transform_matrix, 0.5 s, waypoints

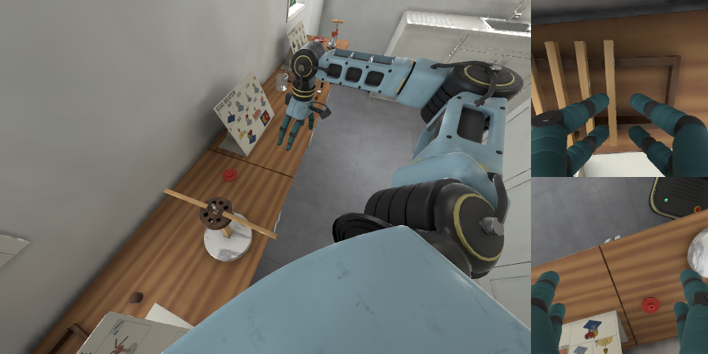R 443 -390 339, -1 0 -100, -26 97 1, 112, tips 18 -66 131, 19 67 131, -19 66 131, -19 -66 131. L 321 549 101, 0 -1 -100, 46 -89 0, 19, tips 19 18 131, 19 -18 131, -19 -18 131, -19 18 131. Base. Camera 113 -40 742, 48 -33 -81, -56 -83 0
right matrix: -0.966 -0.259 -0.010 0.443 -0.260 0.966 0.003 -0.390 0.009 0.005 -1.000 0.339; gripper: 0.112; thumb: 0.018 -0.066 0.131; index: 0.019 0.067 0.131; middle: -0.019 0.066 0.131; ring: -0.019 -0.066 0.131
left matrix: 0.887 0.462 -0.002 0.321 0.462 -0.887 -0.007 0.549 -0.005 0.005 -1.000 0.101; gripper: 0.019; thumb: 0.019 0.018 0.131; index: 0.019 -0.018 0.131; middle: -0.019 -0.018 0.131; ring: -0.019 0.018 0.131
base: 0.000 0.000 0.000

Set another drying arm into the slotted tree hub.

right matrix: -0.966 -0.260 -0.010 0.442 -0.260 0.966 0.002 -0.390 0.009 0.005 -1.000 0.339; index: 0.019 0.066 0.132
left matrix: 0.868 0.496 0.003 0.318 0.496 -0.868 -0.001 0.561 0.002 0.002 -1.000 0.097; thumb: 0.019 0.017 0.131; index: 0.019 -0.017 0.131
